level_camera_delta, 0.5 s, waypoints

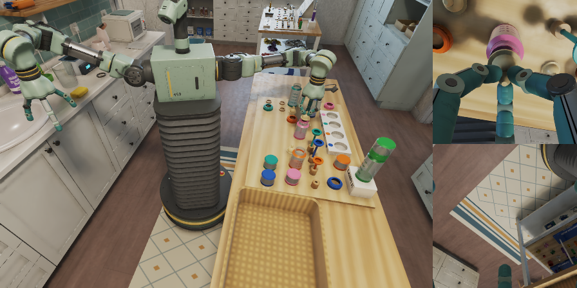R -580 478 664, 0 100 0, 99 0 12, 142, tips 0 -82 147, 71 41 147, -71 41 147. L 421 615 881, 0 100 0, 53 0 -85, 7, tips 0 11 146, 11 -6 146, -10 -5 146. Base. Camera 780, 0 68 73, 100 0 0

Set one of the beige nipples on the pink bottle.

R500500500500500500500 L500500499500461500493t500493497i491505495m510506494 B500500500
